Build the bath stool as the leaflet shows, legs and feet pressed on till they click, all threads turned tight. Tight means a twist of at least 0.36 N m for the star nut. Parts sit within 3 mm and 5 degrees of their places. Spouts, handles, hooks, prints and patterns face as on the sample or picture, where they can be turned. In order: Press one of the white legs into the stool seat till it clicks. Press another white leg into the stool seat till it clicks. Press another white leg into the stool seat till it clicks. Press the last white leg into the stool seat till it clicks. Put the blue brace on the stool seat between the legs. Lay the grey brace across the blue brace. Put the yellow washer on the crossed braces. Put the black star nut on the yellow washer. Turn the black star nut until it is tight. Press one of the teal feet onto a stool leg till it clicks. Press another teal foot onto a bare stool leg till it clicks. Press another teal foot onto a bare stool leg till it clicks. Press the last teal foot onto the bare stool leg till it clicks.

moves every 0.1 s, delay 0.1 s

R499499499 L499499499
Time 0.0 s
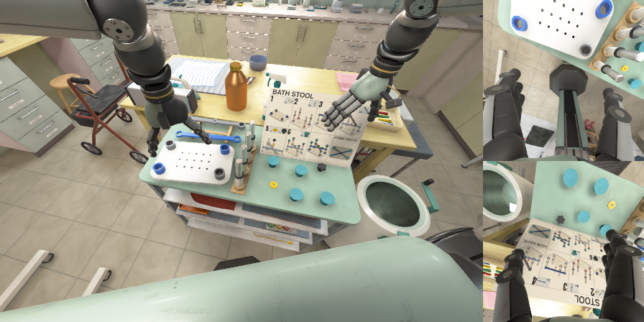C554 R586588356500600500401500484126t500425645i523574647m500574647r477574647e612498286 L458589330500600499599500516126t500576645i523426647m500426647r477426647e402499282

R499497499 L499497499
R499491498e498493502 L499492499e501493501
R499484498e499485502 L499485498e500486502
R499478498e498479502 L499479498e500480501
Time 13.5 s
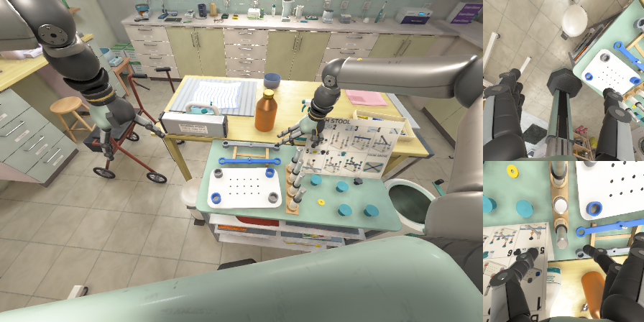C554 R567636375495600501401495510067t500451645i523602629m500536647r477602629e606536315 L415596336500600499585500553126t500576645i523426647m500426647r477426647e382508271

Rt500509500m500495500 L452505493500488500500e483509485
Rt500509500m500496500 L453505491500489501500e484510486
Rt500509500 L457506490500490501500e486509487
Rt500510500 L461506490500491501500e488508487
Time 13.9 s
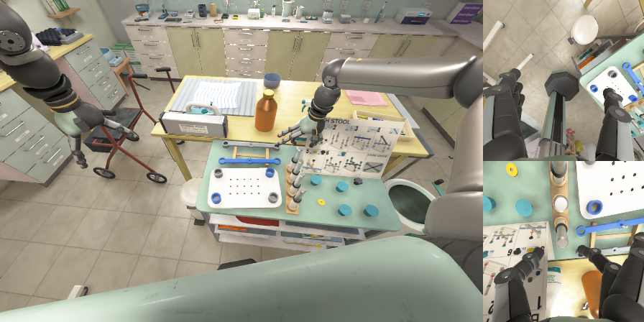C554 R567636376495600501401495509053t500459645i523602629m500530647r477602629e606536316 L397598334501600500576500565126t500576645i523426647m500426647r477426647e376511265

Rt500503499m500495499 L465504490500491501500e490508488
Rt500512497i500496503m500481494r500496503 L469503489500492500500e491507489
Rt500502499i500501500m500501500r500501500 L475503490500494500500
Rt500503500i500501499m500501501r500501499 L480502491500495501500
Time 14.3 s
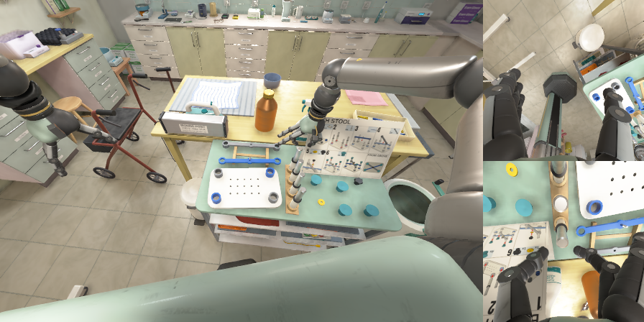C554 R567636376495600501401495509031t500470644i523600631m500519644r477600631e607536316 L381601330501600500566500575126t500576645i523426647m500426647r477426647e369515257

Rt500500501m500510503 L487501493500496501500
L493500496
L498500498
hold
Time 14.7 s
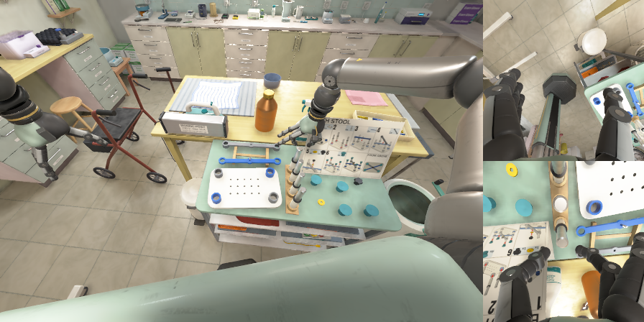C554 R567636376495600501401495509041t500469645i523602629m500528647r477602629e607536316 L377601328500600500564500577126t500576645i523426647m500426647r477426647e368516255

hold
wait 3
L501498497
hold
hold
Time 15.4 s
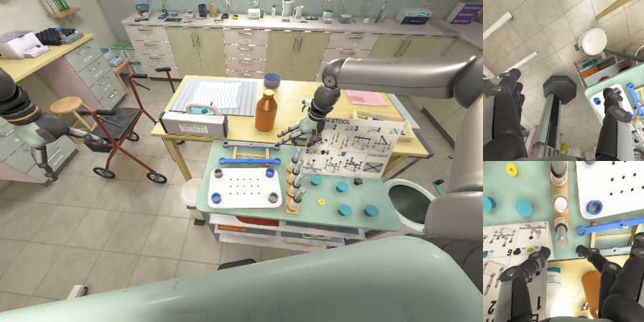C554 R567636376495600501401495509041t500469645i523602629m500528647r477602629e607536316 L377601328500600500564500577126t500576645i523426647m500426647r477426647e368516255

hold
R500505499 L500499499
R500512498
R500523498e497517505
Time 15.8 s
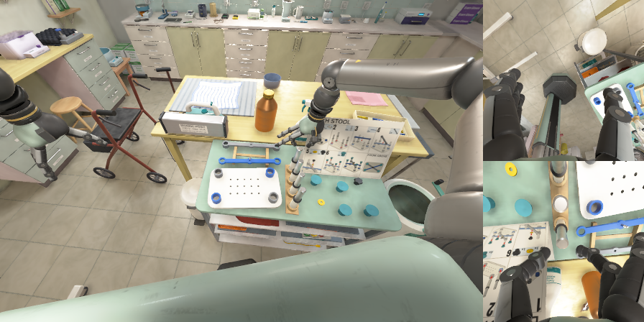C554 R567639375496600501401495509041t500469645i523602629m500528647r477602629e606538316 L377601328500600500564500577126t500576645i523426647m500426647r477426647e368516255

R500531499e496523506
R501537499
R501537499t500501500m500498500
R501529499t500505500m500495500
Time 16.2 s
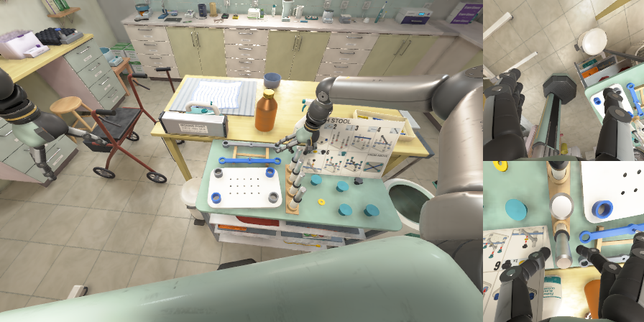C554 R567652375496600501401495510041t500469645i523602629m500528647r477602629e605544318 L377600328500600500564500577126t500576645i523426647m500426647r477426647e368516255

R500520498
R500511499m500495500
R500506499t500504500m500495500
Rt500504500m500495500
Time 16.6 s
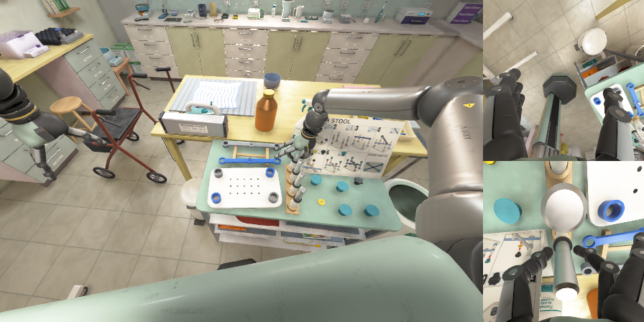C554 R567660375495600501401495509030t500474645i523602629m500522647r477602629e603550319 L377600328500600500564500577126t500576645i523426647m500426647r477426647e368516255

Rt500504500m500495500
Rt500504500m500495500
Rt500504500m500495500
Rt500504500m500495500
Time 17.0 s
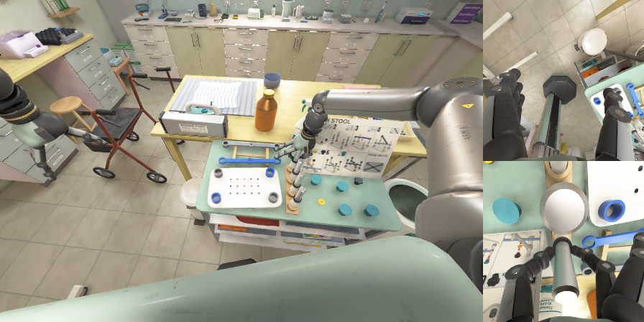C554 R567660376495600501401495509022t500478645i523602629m500518647r477602629e603550319 L377600328500600500564500577126t500576645i523426647m500426647r477426647e368516255

R500498499t500505498i500499501m500491496r500499501
R500494499t500517493i500495504m500474487r500495504
R501489499t500527487i500494505m500461475r500494505
R501483498t500529485i500494505m500459473r500494505
R500480498t500529485i500494505m500459473r500494505
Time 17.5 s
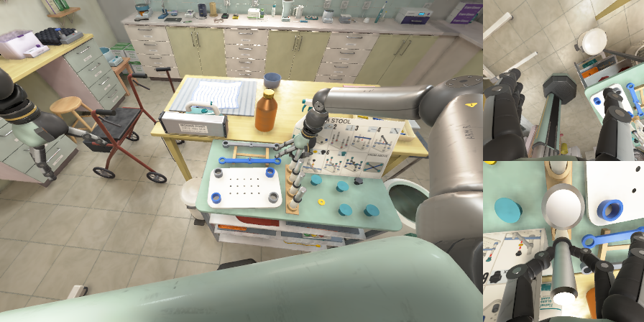C554 R567657375496600501401495509017t500480644i523598633m500515646r477598633e605548318 L377600328500600500564500577126t500576645i523426647m500426647r477426647e368516255

R500479499i500493505r500493505
R500484499499500500500i500493505r500493505
R500491499i500493504r500493504
R500497499i500493504r500493504
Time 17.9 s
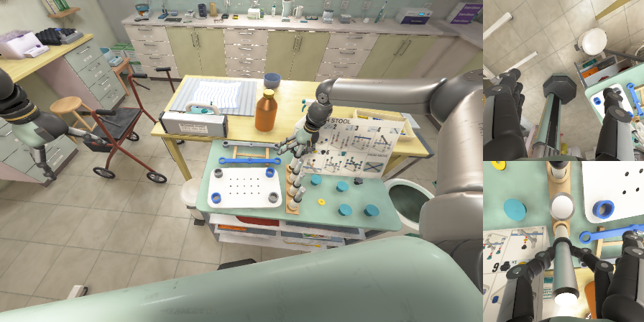C554 R567650376495600501401495510017t500481644i523590639m500515646r477590639e606545318 L377600328500600500564500577126t500576645i523426647m500426647r477426647e368516255

Ri500493504r500493504
Ri500493504r500493504
R499498498i500494503r500493503
R493492495500497500500
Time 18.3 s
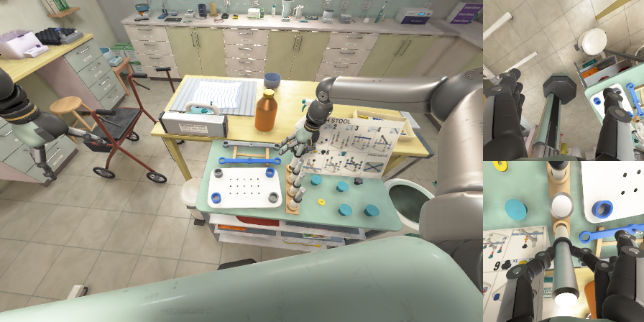C554 R567650375495600501401495510017t500481644i523582643m500515646r477582643e605545318 L377600328500600500564500577126t500576645i523426647m500426647r477426647e368516255

R485486492500495500500
R473483487501492500500i500498501r500499501e492489504
R463483482501488500500e488487506
R457487479500486500500
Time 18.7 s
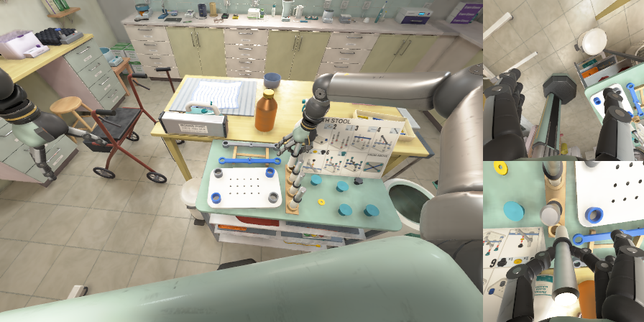C554 R560646372495600501400495502017t500481644i523579644m500515646r477578645e604542318 L377601328500600500564500577126t500576645i523426647m500426647r477426647e368516255

R453490477500485500500
R453493477500486500500
R453495476500485501500
R454498477500485501500e470497513
